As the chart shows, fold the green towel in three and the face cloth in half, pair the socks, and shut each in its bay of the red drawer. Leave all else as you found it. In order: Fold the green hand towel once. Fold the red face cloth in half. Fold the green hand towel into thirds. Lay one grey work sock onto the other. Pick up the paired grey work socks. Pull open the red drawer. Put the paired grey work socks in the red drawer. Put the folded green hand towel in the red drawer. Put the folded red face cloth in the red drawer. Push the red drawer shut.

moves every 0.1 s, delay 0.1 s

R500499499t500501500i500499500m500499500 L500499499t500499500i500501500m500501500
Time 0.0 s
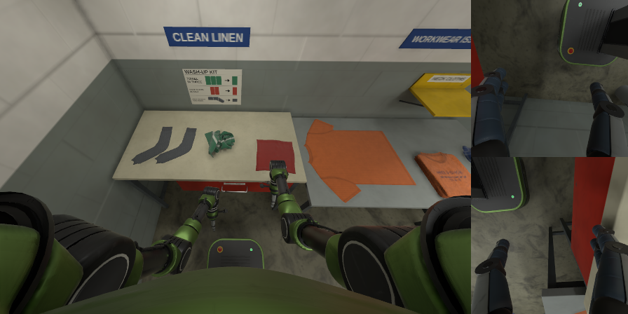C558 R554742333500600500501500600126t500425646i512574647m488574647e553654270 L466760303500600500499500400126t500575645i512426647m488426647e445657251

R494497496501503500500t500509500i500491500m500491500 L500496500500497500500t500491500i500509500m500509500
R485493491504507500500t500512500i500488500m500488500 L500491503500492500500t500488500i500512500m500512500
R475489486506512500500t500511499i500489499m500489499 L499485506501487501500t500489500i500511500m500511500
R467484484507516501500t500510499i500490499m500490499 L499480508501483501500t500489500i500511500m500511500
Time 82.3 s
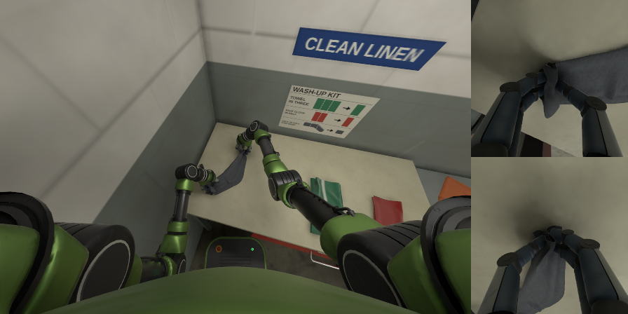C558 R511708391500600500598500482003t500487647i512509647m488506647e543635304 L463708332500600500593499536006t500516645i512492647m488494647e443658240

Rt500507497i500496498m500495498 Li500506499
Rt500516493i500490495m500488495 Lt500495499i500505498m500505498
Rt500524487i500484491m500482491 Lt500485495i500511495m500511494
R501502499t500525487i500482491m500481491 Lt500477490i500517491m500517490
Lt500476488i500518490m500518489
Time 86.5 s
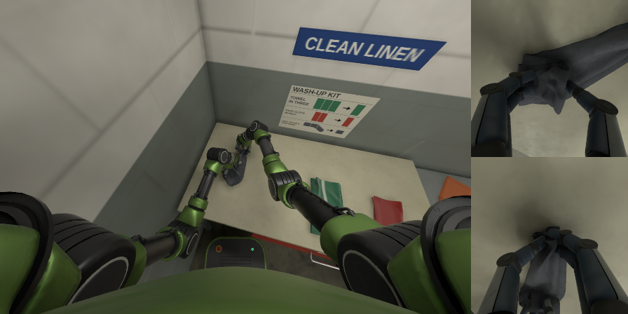C558 R511708390501600500598500482000t500489645i512506646m488505647e543635303 L493703353500600500585500553045t500532645i512470647m488470647e449656263

L492470496500502500500
L486465493500505500500
L478466491499510500500
L471471488499514500500
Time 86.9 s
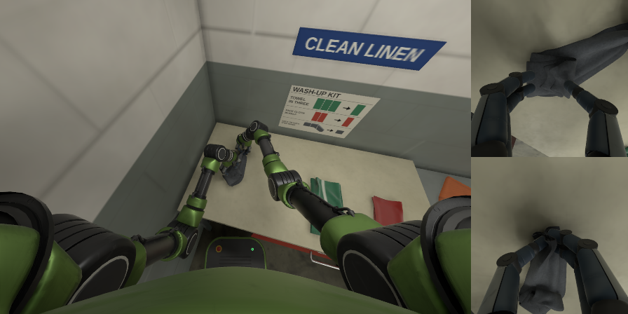C558 R511708390500600500598500482000t500489645i512506646m488505647e543635303 L490693352500600501587500550045t500532645i512470647m488470647e448656262

R499495495502500500500 L466477486499517500500
R497485488506500499500 L463481485500518500500
R495475480511501497500 L462482485500519500500
R493468473515501496500 L462482484500519500500
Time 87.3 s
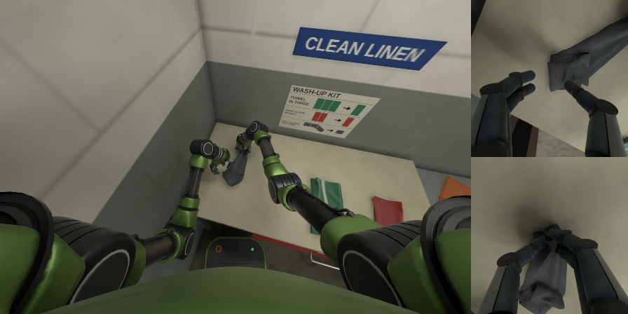C558 R511705388501600505598500482000t500490645i512506646m488505647e543641295 L478684347500600500595500531045t500532645i512470647m488470647e445656260

R492469468518502495500 L465483485499517500500
R491473466519502495500 L470486487499515500500
R491479466520502495500 L480491492499510501500
R490484466520501495500 L490496496500506501500
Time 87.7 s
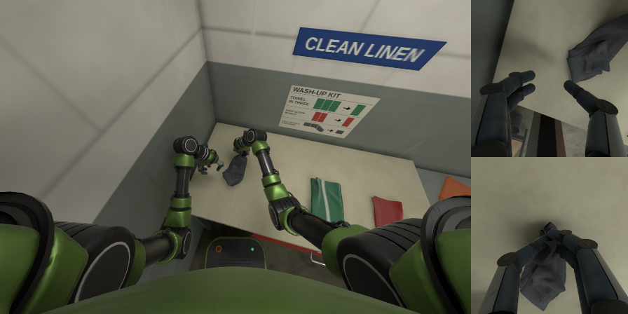C558 R508695378508596526598498480000t500490645i512506646m488505647e544652275 L466679343501600500599499511045t500532645i512470647m488470647e444656261

R491488466520501495500
R491490466520502496500
R491493466521502496500
R491494466521501496500
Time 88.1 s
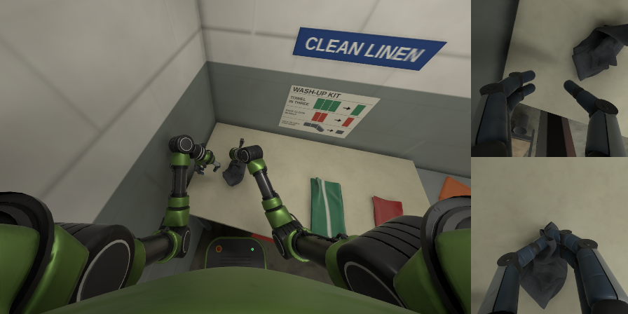C558 R505691368513588546597497478000t500490645i512506646m488505647e547656259 L464678342500600500600500507045t500532645i512470647m488470647e443656261

R491497466521501495500
R491499466520501495500
R491503467520501496500
R491505467520501496500
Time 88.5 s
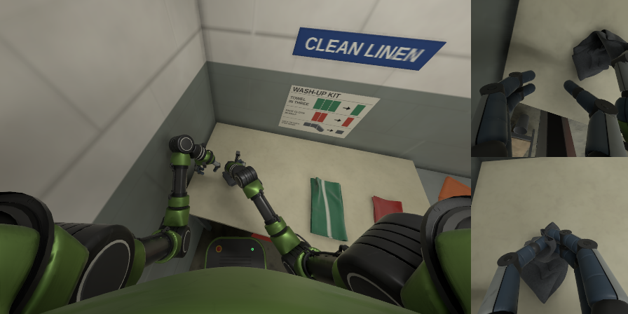C558 R501689355520570569597497475000t500490645i512506646m488505647e556658240 L464678342500600500600500507045t500532645i512470647m488470647e443656261

R491509467520501496500 L500499499
R491511468518500496500
R491515472515499495500
R492518476511499495500
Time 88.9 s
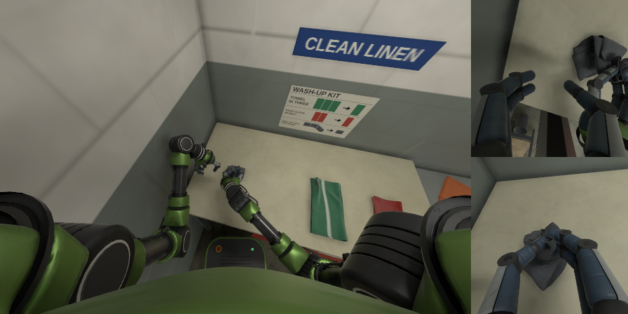C558 R498692344524551583596498473000t500491645i512506646m488505647e564657234 L464678342500600500600500507045t500532645i512470647m488470647e443656262

R494520481507499495500
R495519485504500495500
R497514490
hold
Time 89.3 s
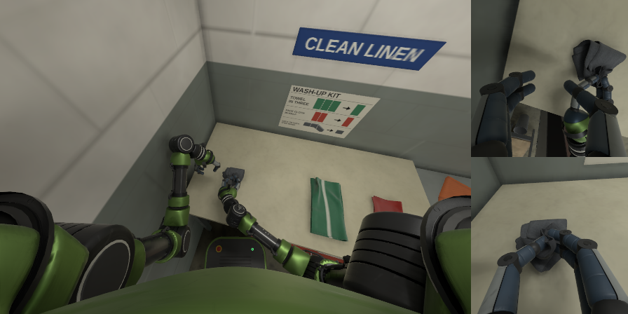C558 R496698338526543587596495474000t500491645i512506646m488505647e566656234 L464678342500600500600500507045t500532645i512470647m488470647e443656261

hold
hold
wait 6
Rt500520489i500485492m500484491 Lt500507500i500493500m500493500
Rt500508495i500497497m500496496 Lt500509500i500491500m500491500
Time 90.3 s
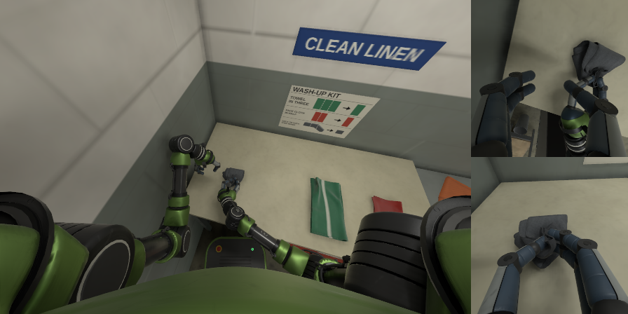C558 R495700337527542587596494474000t500491645i512506646m488505647e565657235 L464678342500600500600500507045t500532645i512470647m488470647e443656261

Rt500491500i500512500m500513500 Lt500507500
Rt500482501i500519500m500518500
Rt500481502i500520501m500521501
Rt500489501i500512501m500512501
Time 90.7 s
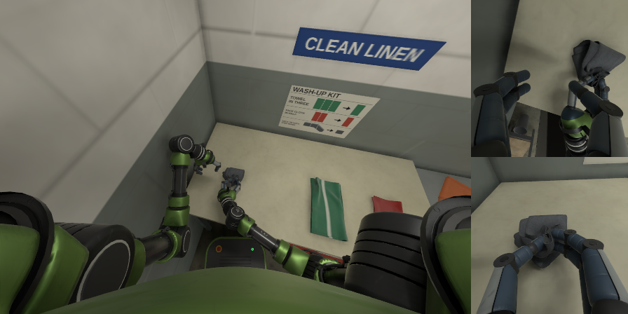C558 R495700337527542587596494474022t500479645i512519646m488518646e565656235 L464678342500600500600500507061t500540645i512461647m488462647e443656261

Rt500497500i500504500m500505500
hold
R500497495499499499500
R501492487498499498500
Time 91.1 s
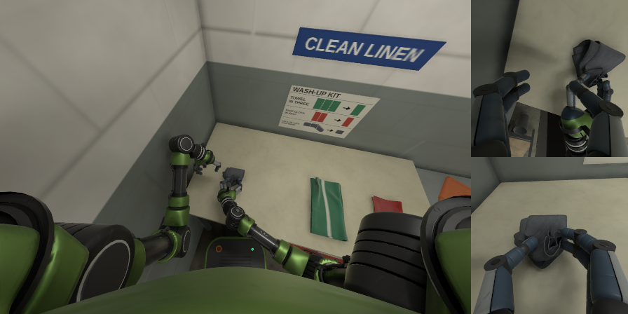C558 R495700337527542587596494474036t500473645i512526646m488526647e565656235 L464678342500600500600500507061t500540645i512461647m488461647e443656261

R505486480496497496500
R511482478494495494500
R517481481492493491500
R522481486490491489500
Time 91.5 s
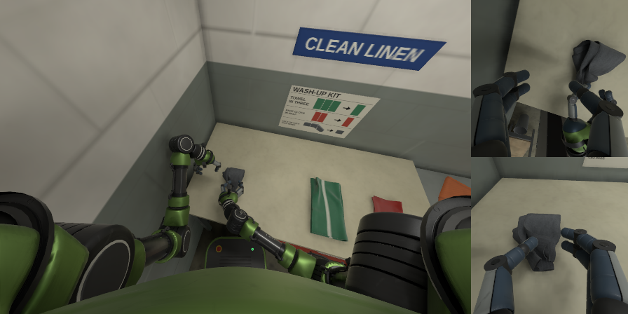C558 R498695331525545585597487479036t500473645i512526646m488526647e570655232 L464678342500600500600500507061t500540645i512461647m488461647e443656261

R525482491488489487500
R526483493488487487500
R525484494488487487500
R524485494489486488500
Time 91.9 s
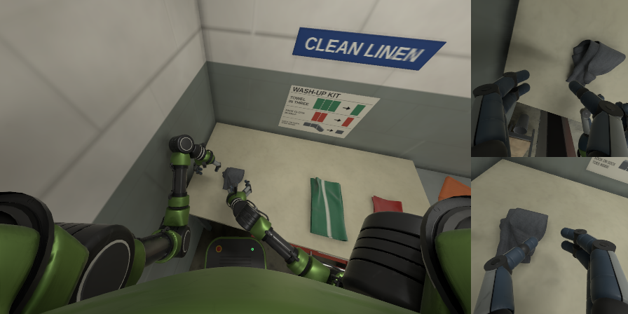C558 R507689328521554581595470495036t500473645i512526646m488526647e575653225 L464678342500600500600500507061t500540645i512461647m488461647e443656262

R522485497490486487500
R521488500491485487500
R519492503493485486500 L503500500
R517495506495485486500 L510502502500503500500
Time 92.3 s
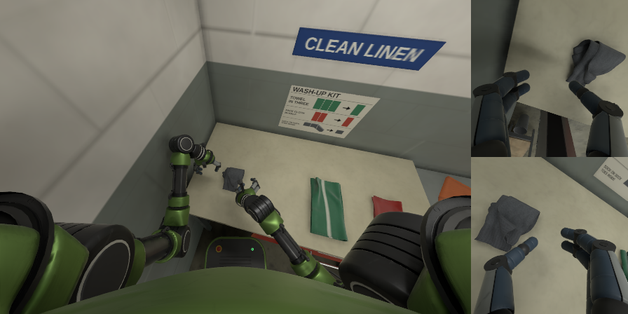C558 R515685327515561577587454519036t500473645i512526646m488526647e572652217 L464678343500600500600500507061t500540645i512461647m488461647e443656262

R516497508496485485500 L518504504500506500500
R516497509496485485500 L526506506500509500500
R516498510497484485500 L531507507500510500500
R516497510497484486500 L534507506499510500500
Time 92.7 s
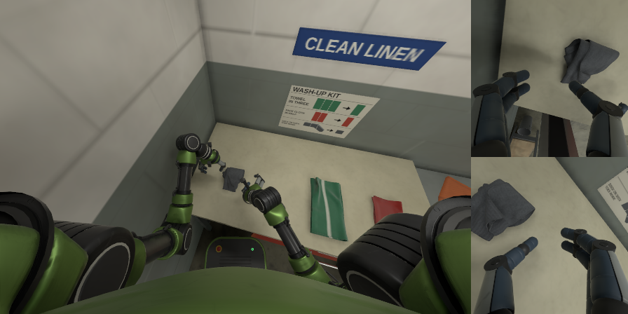C558 R521684330512563577571441537036t500473645i512526646m488526647e566653218 L472680345500600500600500498062t500540645i512461647m488461647e445656265

R516498509497485485500 L535506505500510499500
R516497509497485485500 L535506504500511499500
R516498509498485485500 L535505503500510499500
R516498510498484485500 L536505503500510500500
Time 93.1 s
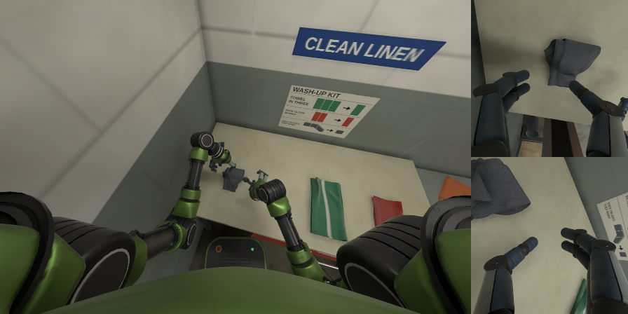C558 R526683334508563577553432550036t500473645i512526646m488526647e562654221 L483683346500600500599500486062t500540645i512461647m488461647e448655269

R516498510498485485500 L534504502500509500500
R516498509498485485500 L530503501500508500500
R515498509499485485500 L522502500500506499500
R515498509499484485500 L512501500
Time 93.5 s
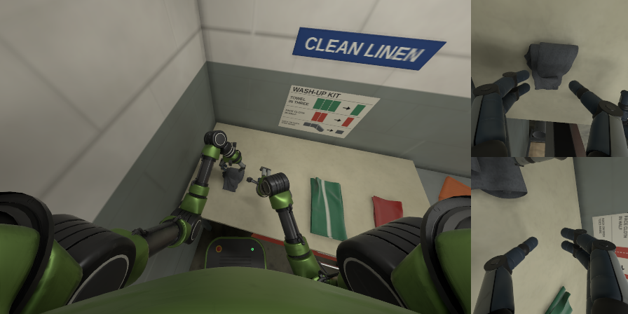C558 R533683338504564577526425561036t500473645i512526646m488526647e558656225 L496684347499600499597500475062t500540645i512461647m488461647e452653274

R514497509499485486500
R513497508499487488500
R510498505499491491500
R506499503500495495500
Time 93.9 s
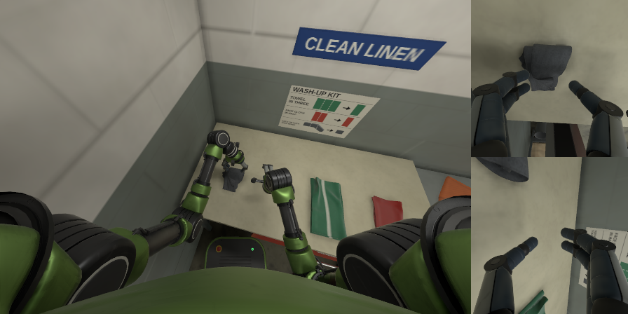C558 R537682341501565576505424564036t500473645i512526646m488526647e557656228 L497685348500600499597500474062t500540645i512461647m488461647e453653274

hold
hold
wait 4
L499499499
hold
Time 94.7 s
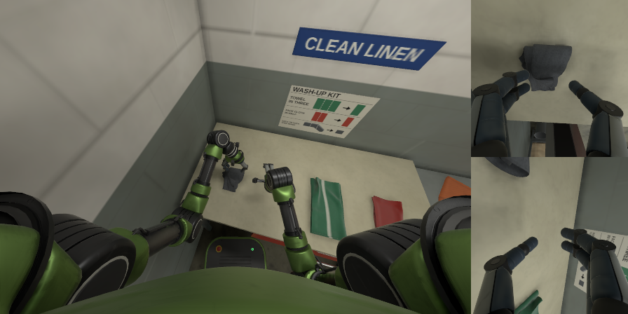C558 R538682341501564576501424564036t500473645i512526646m488526647e556657229 L497684348500600499597500474062t500540645i512461647m488461647e453653274

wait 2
L496511500501501500500
L493523501
L491533501
L492536501
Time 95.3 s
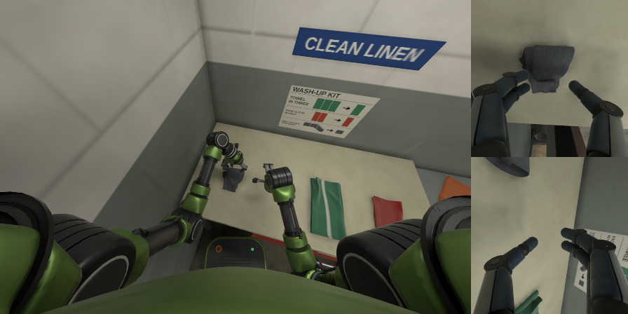C558 R538682341501564576501424564036t500473645i512526646m488526647e556657229 L496688348500600500596500473062t500540645i512461647m488461647e452653273

L494534500
L497529499
L499524499
L499519499
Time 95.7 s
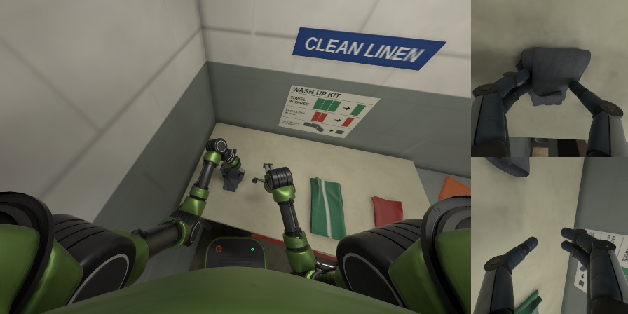C558 R538682341501564576501424564036t500473645i512526646m488526647e556657229 L494700348500600500596500473062t500540645i512461647m488461647e451654271

L500511499
hold
L500501499
hold
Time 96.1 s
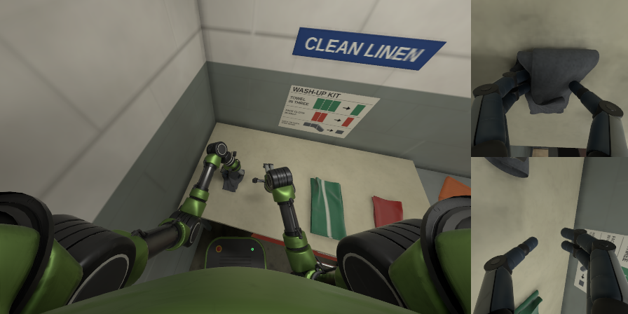C558 R538682341501564576501423564036t500473645i512526646m488526647e556657229 L494706348500600500596500473062t500540645i512461647m488461647e451654271

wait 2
Lt500495500i500505500m500505500
L499501499
L499502499t500495500i500505500m500505500
L500503499t500495500i500505500m500505500
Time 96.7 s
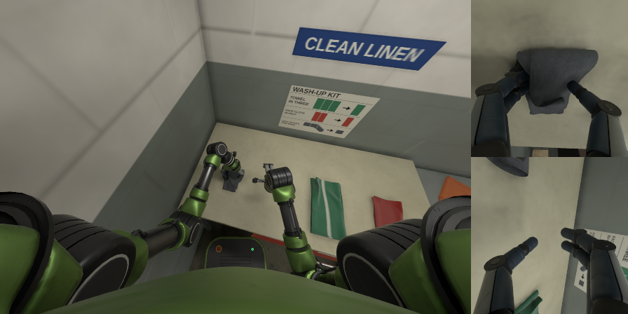C558 R538682341501564576501424564036t500473645i512526646m488526647e556657229 L494706348500600500596500473055t500536646i512465647m488465647e451654271

L500503499t500495500i500505500m500505500
Lt500495500i500505500m500505500
L499502499t500495500i500505500m500505500
L499502499t500495500i500505500m500505500
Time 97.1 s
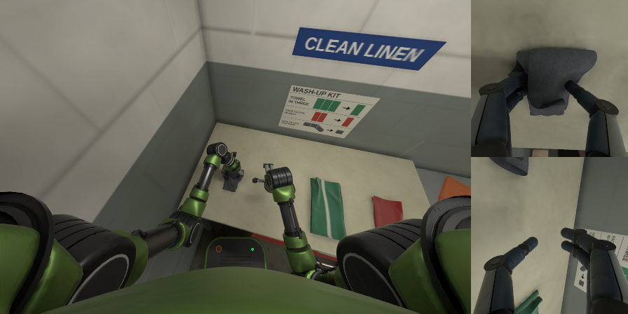C558 R538682341501564577501423564036t500473645i512526646m488526647e556657229 L494707349500600500596500473045t500532646i512469647m488470647e451654271

L499503499t500495500i500505500m500505500
Lt500495500i500506500m500505500
Lt500495500m500506500
Lt500499500i500506500
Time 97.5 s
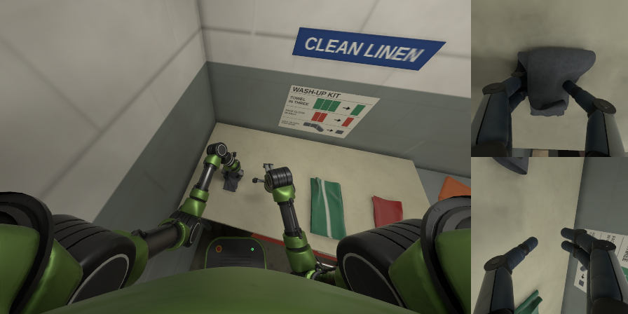C558 R538682342501564577501423564036t500473645i512526646m488526647e556657229 L494707349500600500596500473039t500529646i512473647m488473647e451654271

L500503499i500506500m500506500
Li500506500m500506500
Li500507499m500506499
Li500507499m500506499
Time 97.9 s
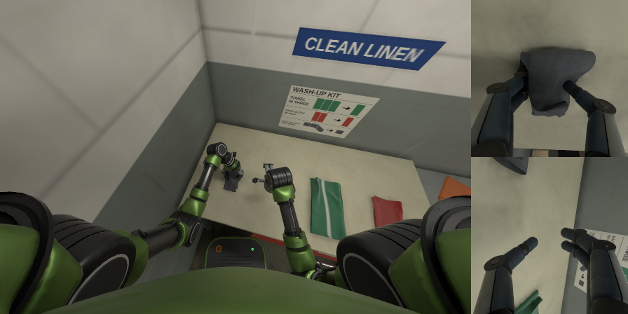C558 R538682342501564577501423564036t500473645i512526646m488526647e556657229 L494707349500600500596500473036t500530646i512476648m488476647e451654271

Li500507499m500506499
Lt500499500
Li500506500m500505500
Li500506500m500505500
Li500507499m500505500
Li500508499m500506500
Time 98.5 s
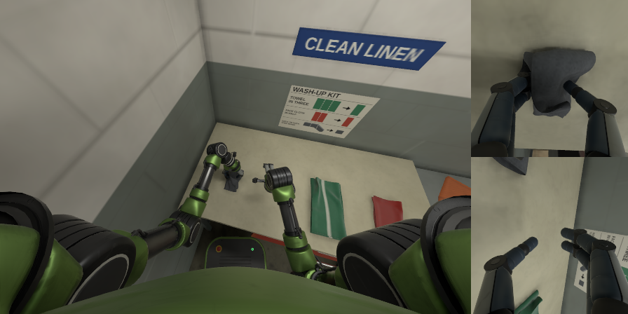C558 R538682342501564577501423564036t500473645i512526646m488526647e556657229 L494707349500600500596500473032t500531646i512482648m488481647e451654271

Lt500499500i500503499m500506500
Lm500507500
L500502498m500507499
Lt500496499i500505498m500504498
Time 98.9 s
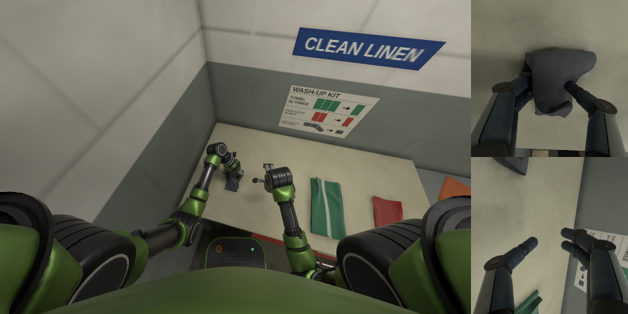C558 R538682342501564577501423564036t500473645i512526646m488526647e556657229 L494707349500600500596500473031t500531646i512482647m488484648e451654271

L500503498t500487497i500512496m500510496
Lt500478493i500518493m500516493
Lt500476491i500519492m500518492
Lt500479492i500517493m500516493
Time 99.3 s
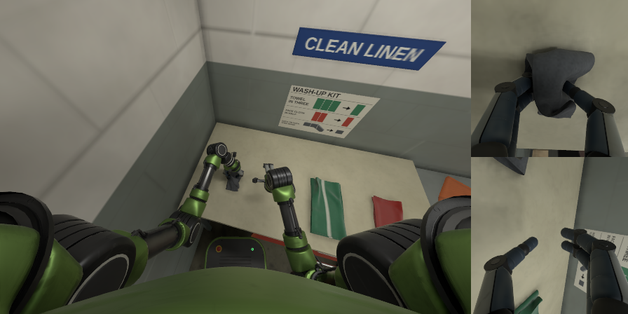C558 R538682342501564577501423564036t500473645i512526646m488526647e556657229 L494707349500600500596500473017t500524644i512489645m488491645e451654271

hold
Lt500482494
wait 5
L497487497505500503500
R499500499 L494472495509500505500
R498499499 L490459492514500507500
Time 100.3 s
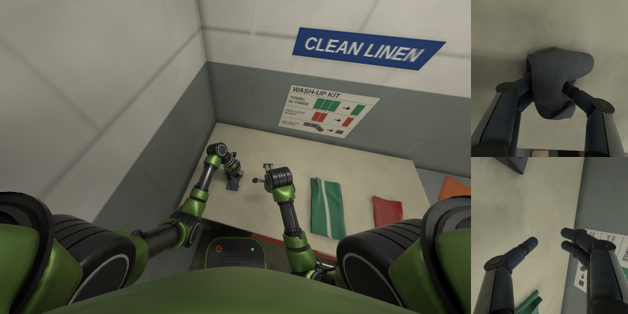C558 R538682341501564576501424564036t500473645i512526646m488526647e556657229 L494706348499600502596501473014t500523643i512490645m488493644e451654270

R496499498500499499500 L487454491517500509500
R492499498500497499500 L483459490519499509500t500482493
R487499499500496500500 L480468492520498509500
R484500500500495500500 L477478493520498509500i500515494
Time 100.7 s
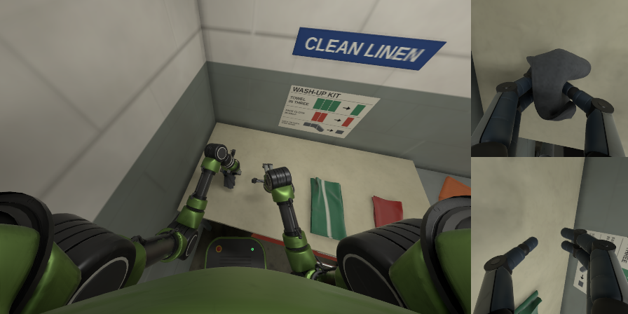C558 R536682341500564576499424564036t500473645i512526646m488526647e556657230 L488690346488596524595518476013t500522643i512490645m488493644e447657257

R483500500500495500500 L476483494520498509500
R482500500500494500500 L476485494521498509500
R482499500500494500500 L476486494521498509500
R482499500500494500500 L475486493521498509500t500482494m500514494
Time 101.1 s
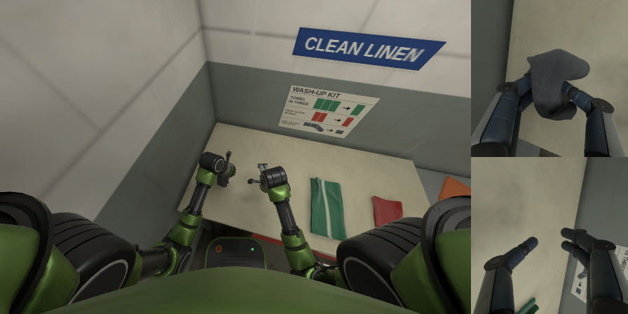C558 R530682342495565576495424564036t500473645i512526646m488526647e557657232 L479683345478585547593533485013t500521643i512490645m488493644e442658244

R483499500500494500500 L475487493521498509500
R483500499500494500500 L476487494521498508500i500516493
R483500499500495500500 L477487494521499508500
R484500499500495500500 L479488495519499507500t500482493i500517493m500515493
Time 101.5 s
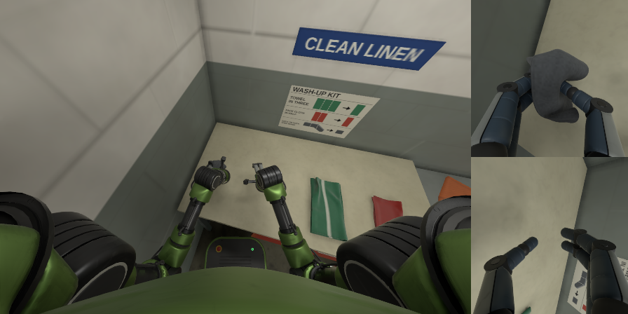C558 R524682342490565576491424564036t500473645i512526646m488526647e557657233 L471679344469570564590544496012t500521643i512490646m488493645e437657234

R487500500500496500500 L483490495515499506500
R492500500 L489494497510500504500
L495497498505500502500
hold
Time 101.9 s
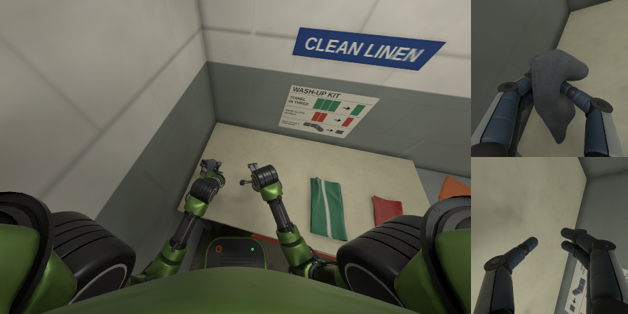C558 R520682342486565575487424563036t500473645i512526646m488526647e557657235 L465675343464554576587550506012t500520643i512491646m488493645e432655224

Lm500515493
hold
hold
Li500517492
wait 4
B499499500
B498498499
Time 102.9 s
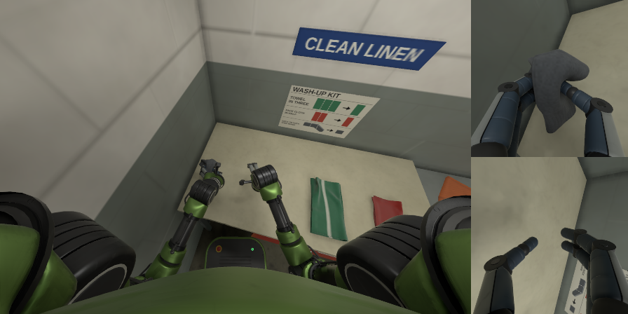C558 R519682342486565575487424563036t500473645i512526646m488526647e557657235 L464675342464552577586550506012t500521643i512491646m488493645e432654223

B497497499
R501499498 B496496499
B495495499
B495494498
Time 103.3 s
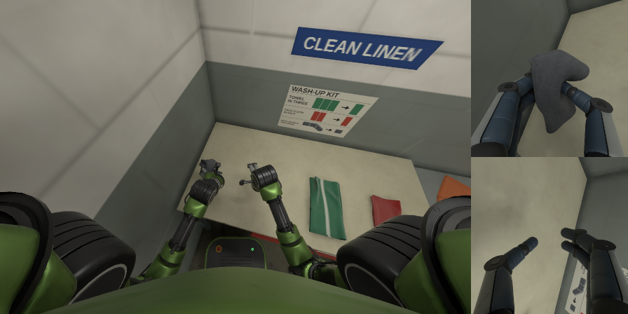C558 R519682342486565575487424563036t500473645i512526646m488526647e557657235 L464675342464552577586550506012t500521643i512491646m488493645e432654222

B494493498
B493493498
B493493498
B493493498
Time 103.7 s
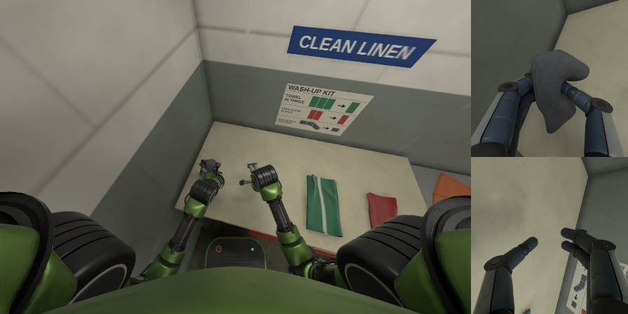C558 R519682342486565575487424563036t500473645i512526646m488526647e557657235 L464675342464552577586550506012t500521643i512491646m488493645e431654223

B493493498
B493493497
B494493497
B494493498
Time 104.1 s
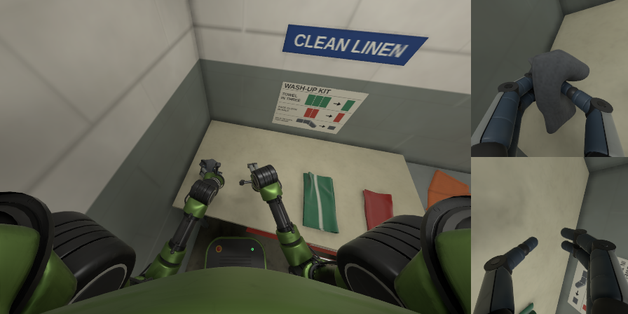C558 R519682342486565575487424563036t500473645i512526646m488526647e557657235 L464675343464552577586550506012t500521643i512491646m488493645e431654223

B495494499
B495495499
B496496499
B497497499
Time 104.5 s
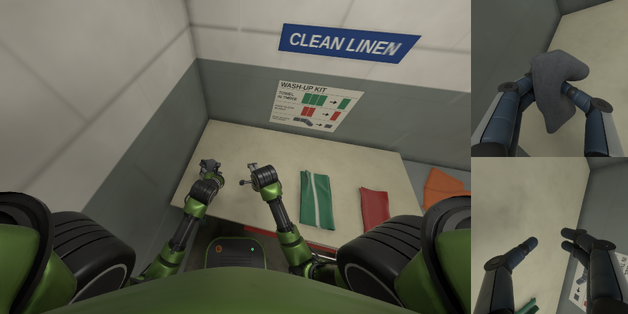C558 R519682342486565575487424563036t500473645i512526646m488526647e556657235 L464674343464552577586550507012t500521643i512491646m488493645e431654223

hold
B499499499
hold
B499499500
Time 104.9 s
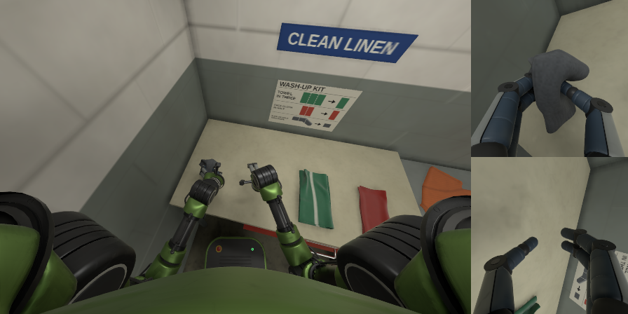C558 R519682342486565575487424563036t500473645i512526646m488526647e557657235 L464675342464552577586550506012t500521643i512491646m488493645e431654223

B498498500
B496496499
B495495498
B495495498
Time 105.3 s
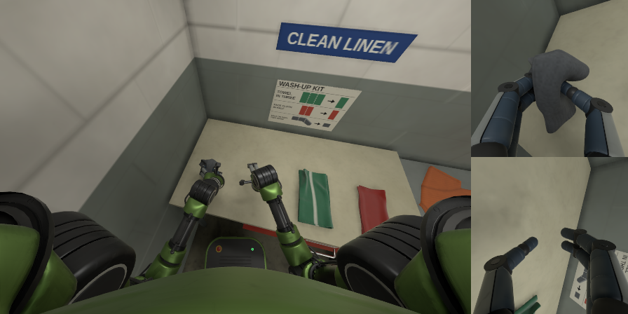C558 R520682342486565575487424563036t500473645i512526646m488526647e557657235 L465675342464553577586550506012t500521643i512491646m488493645e432654223

B495494498
B494493498
B493493498
B493493498
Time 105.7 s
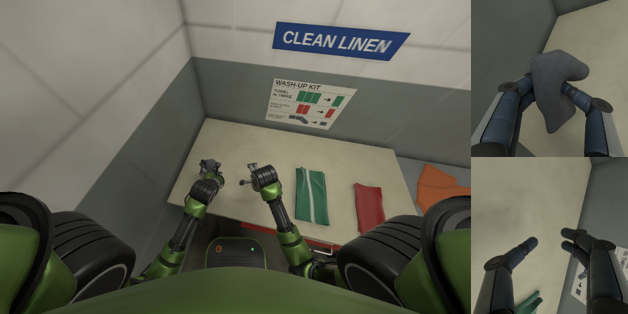C558 R519682342486565575487424563036t500473645i512526646m488526647e557657235 L464675342464552577586550506012t500521643i512491646m488493645e432654222

B493493498
B493493498
B493493498
B494493498
